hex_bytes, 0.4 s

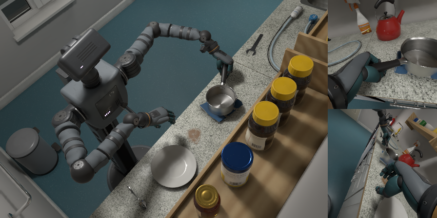R -155 1097 687, 13 99 10, 78 -17 60, 36, tips 15 21 124, 21 72 125, 4 72 125, -12 73 121, -28 75 109. L 146 1154 966, -5 91 -41, -95 8 29, 0, tips 16 -47 122, 22 -53 125, 4 -43 122, -13 -47 122, -27 -48 108. Camera 2136, -11 82 56, 99 14 0

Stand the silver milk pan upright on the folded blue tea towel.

800800800800800800A078008008008008008008008008008008008008008008007E282588B800800800FFF80080080080280F7F3800800800800800800800800800
